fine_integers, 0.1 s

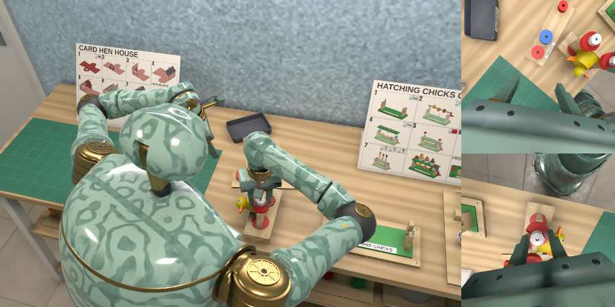R 392 7 919, 0 0 -100, -76 65 0, 38. L 433 224 972, 25 -18 -95, -59 -81 0, 72. Base. Camera -206 -477 1913, 50 49 -72, 66 -75 -5
39231,715,91901,13125,-28529,73,3801,43257,22397,97249,28616,-9349,4545,7200,0,0,0

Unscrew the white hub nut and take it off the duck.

39232,694,91925,5988,-30860,17,3801,43263,22401,97250,28616,-9350,4550,7200,-10,-18,-1
